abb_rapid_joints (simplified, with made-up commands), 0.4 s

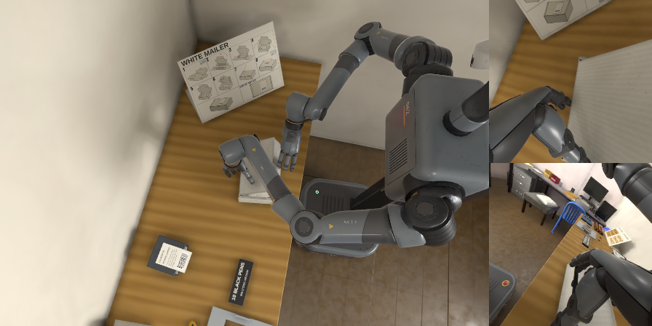R joints 19 54 -52 126 63 -55 -24, 380 -59 139, -5 1 -100, 12 99 1, 96, tips 17 -13 122, 29 106 123, 6 107 124, -18 107 121. L joints 55 20 -66 67 60 -80 16, 554 42 103, -48 38 -79, -62 49 61, 96, tips 17 13 122, 28 -100 125, 6 -107 125, -18 -107 121. Torso joints 803. Base. Camera 486 406 1309, 6 -33 -94, -99 -15 -1
T_ROB_R: MoveAbsJ [18.6,54.1,-52.0,126.4,63.3,-54.9,-24.0], v10, fine, tool0;
T_ROB_R: g_MoveTo 96.0;
T_ROB_R: Set_thumb [16.6,-12.9,121.7];
T_ROB_R: Set_index [29.1,106.5,122.9];
T_ROB_R: Set_middle [5.6,107.3,124.3];
T_ROB_R: Set_ring [-18.0,107.4,120.7];
T_ROB_L: MoveAbsJ [54.9,20.0,-66.4,66.9,59.9,-79.7,16.1], v10, fine, tool0;
T_ROB_L: g_MoveTo 96.0;
T_ROB_L: Set_thumb [17.2,13.4,121.7];
T_ROB_L: Set_index [28.5,-100.2,124.5];
T_ROB_L: Set_middle [5.6,-107.0,125.0];
T_ROB_L: Set_ring [-18.0,-106.8,121.0];
Set_torso [803.2];
Set_base [0.0,0.0,0.0];

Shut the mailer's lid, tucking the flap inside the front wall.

T_ROB_R: MoveAbsJ [21.0,51.1,-53.1,120.5,64.5,-54.7,-26.6], v80, fine, tool0;
T_ROB_R: Set_thumb [16.7,-12.8,121.7];
T_ROB_R: Set_index [29.2,106.4,123.0];
T_ROB_R: Set_middle [5.6,106.8,124.6];
T_ROB_R: Set_ring [-18.0,106.4,121.2];
T_ROB_L: MoveAbsJ [53.3,22.7,-66.5,71.4,58.5,-77.3,17.8], v50, fine, tool0;
T_ROB_L: Set_thumb [17.3,13.4,121.9];
T_ROB_L: Set_index [27.4,-94.4,125.7];
T_ROB_L: Set_middle [5.6,-107.2,125.0];
T_ROB_L: Set_ring [-17.6,-106.8,121.0];
Set_torso [802.0];
